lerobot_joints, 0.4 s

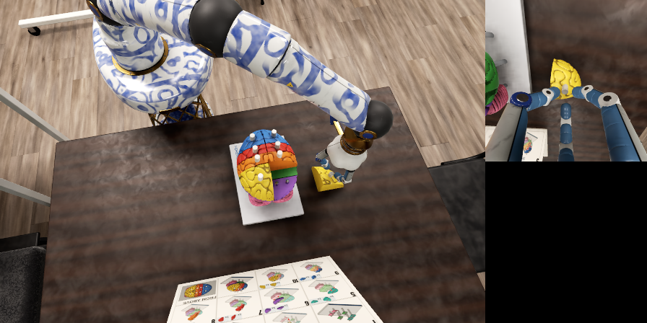R joints -34 69 24 53 -25 62 -4, 508 432 850, 0 0 -100, 52 86 0, 23, tips 0 -20 146, 17 10 146, -17 10 146. Torso joints 573. Base. Camera 709 138 1566, -38 8 -92, 27 96 -3
{"j1.pos": -33.8, "j2.pos": 68.9, "j3.pos": 23.8, "j4.pos": 53.1, "j5.pos": -25.0, "j6.pos": 62.2, "j7.pos": -3.7, "grip.pos": 16, "thumb_x.pos": 0.0, "thumb_y.pos": -19.7, "thumb_z.pos": 146.2, "index_x.pos": 17.1, "index_y.pos": 9.7, "index_z.pos": 146.5, "middle_x.pos": -17.3, "middle_y.pos": 9.7, "middle_z.pos": 146.5, "t1.pos": 573.3, "forward.pos": 0.0, "left.pos": 0.0, "turn_left.pos": 0.0}

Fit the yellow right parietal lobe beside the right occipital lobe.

{"j1.pos": -33.7, "j2.pos": 69.6, "j3.pos": 23.6, "j4.pos": 53.0, "j5.pos": -25.1, "j6.pos": 61.4, "j7.pos": -3.8, "grip.pos": 16, "thumb_x.pos": 0.0, "thumb_y.pos": -19.6, "thumb_z.pos": 146.0, "index_x.pos": 17.1, "index_y.pos": 9.8, "index_z.pos": 146.4, "middle_x.pos": -17.4, "middle_y.pos": 9.8, "middle_z.pos": 146.4, "t1.pos": 573.3, "forward.pos": 0.0, "left.pos": -0.2, "turn_left.pos": 0.0}
